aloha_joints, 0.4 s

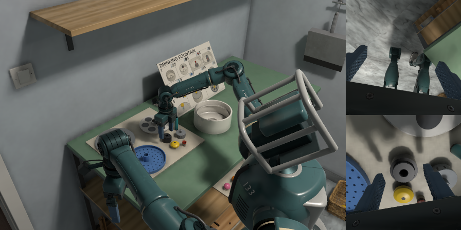R joints -37 122 21 93 -64 69 -139, 448 -435 56, 0 1 -100, -46 -89 -1, 62. L joints 134 27 -112 80 -52 97 -132, 471 142 269, 0 0 -100, 0 -100 0, 110. Torso joints 261. Base. Camera 244 676 964, 12 -80 -58, -99 -15 0
[2.338, 0.466, -1.963, 1.400, -0.911, 1.689, -2.305, 1.00, -0.648, 2.131, 0.358, 1.619, -1.112, 1.212, -2.422, 0.57, 0.261, 0.000, 0.000, 0.000]

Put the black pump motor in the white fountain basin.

[2.338, 0.466, -1.963, 1.400, -0.911, 1.689, -2.305, 1.00, -0.701, 2.125, 0.350, 1.632, -1.136, 1.148, -2.410, 0.52, 0.261, 0.000, 0.000, 0.000]
